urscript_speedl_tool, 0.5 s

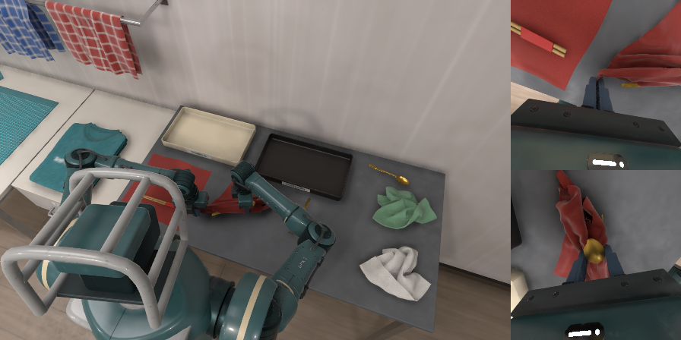R -62 1080 573, 0 100 0, 8 0 -100, 32. L -239 1075 541, 2 100 1, 100 -1 -8, 3. Base. Camera 1122, -2 83 56, 100 3 0

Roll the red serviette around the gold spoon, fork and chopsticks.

speedl(in_tool([0.007, -0.001, -0.001, 0.00, 0.00, 0.00]), a=5) # right
rq_move(203) # right
speedl(in_tool([0.001, 0.000, 0.000, 0.00, 0.00, 0.00]), a=5) # left
rq_move(255) # left
set_base([0.000, 0.000, 0.000])
